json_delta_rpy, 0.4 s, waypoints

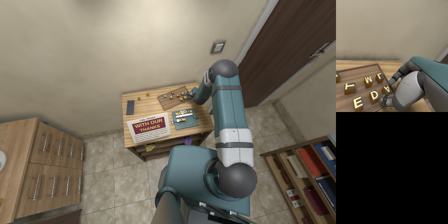R 622 170 52, 11 38 -92, 97 -23 2, 16, tips 15 25 124, 15 68 125, 6 43 74. Base. Head 14 63. Camera 1 188 950, 44 11 -89, 24 -97 0

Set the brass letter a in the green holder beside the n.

{"arm": {"position": {"x": 9.2, "y": -2.2, "z": -7.8}, "rotation": {"roll": 1.0, "pitch": -4.2, "yaw": -0.2}, "thumb": {"thumb_x": 0.2, "thumb_y": 0.1, "thumb_z": 0.0}, "index": {"index_x": -0.2, "index_y": -0.4, "index_z": -0.1}, "middle": {"middle_x": 0.1, "middle_y": 0.3, "middle_z": -0.5}}, "base": {"forward": 0.1, "left": 0.0, "turn_left": 0.0}, "head": {"pan": -0.1, "tilt": -0.1}}
